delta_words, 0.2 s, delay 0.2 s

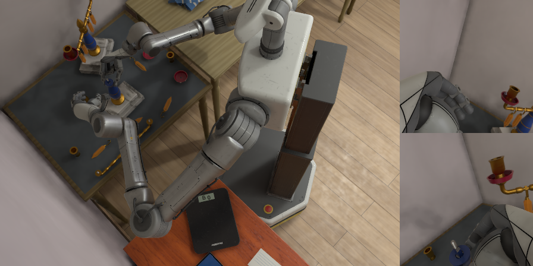R -461 1503 841, -17 60 -79, -98 1 21, 13, tips 15 29 134, 16 68 136, 7 49 68, -11 47 60. L -493 1386 723, 0 63 78, 100 3 -2, 37, tips 14 -24 134, 25 -78 136, 6 -78 135, -11 -78 131. Base. Camera 1702, -6 92 38, 100 7 0

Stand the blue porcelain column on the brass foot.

R right 1 tipaway 0 open 3t500497500i500502500m500500500r500499500 L left 26 down 48 away 29 tipnear 10 cw 12 tipleft 5 open 4t500502500i500498500m500498500r500498500 B500500500
